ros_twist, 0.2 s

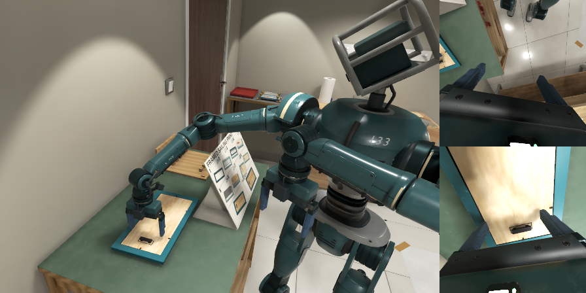R 500 -460 41, 0 5 -100, -52 85 4, 110. L 350 -30 310, 0 0 -100, 0 100 0, 110. Base. Camera 818 204 744, -63 -63 -45, -73 68 6

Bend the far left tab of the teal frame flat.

right_twist: {linear: {x: -0.004, y: 0.009, z: -0.023}, angular: {x: 0.00, y: 0.00, z: 0.00}}
right_gripper: {position: 0.110}
left_twist: {linear: {x: 0.000, y: 0.000, z: 0.000}, angular: {x: 0.00, y: 0.00, z: 0.00}}
left_gripper: {position: 0.110}
cmd_vel: {linear: {x: 0.000, y: 0.000}, angular: {z: 0.00}}
